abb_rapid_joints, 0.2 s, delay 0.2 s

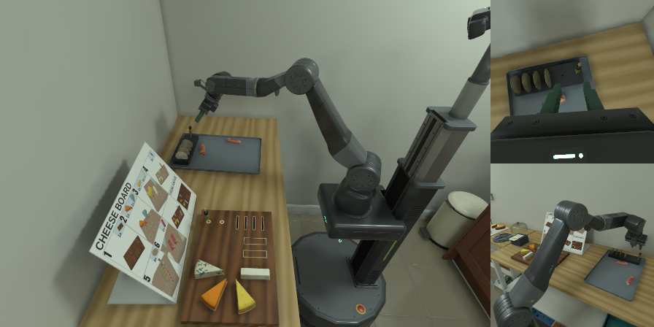R joints 23 50 48 9 51 -17, 746 -337 153, 53 -9 -84, -18 -98 0, 38. Torso joints 412. Base. Camera 516 774 782, 0 -78 -63, -100 -2 2
MoveAbsJ [23.3,49.6,47.7,9.0,51.3,-16.6], vmax, fine, tool0;
g_MoveTo 38.1;
Set_torso [411.9];
Set_base [0.0,0.0,0.0];

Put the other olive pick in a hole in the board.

MoveAbsJ [23.8,54.2,43.3,9.2,51.1,-16.9], vmax, fine, tool0;
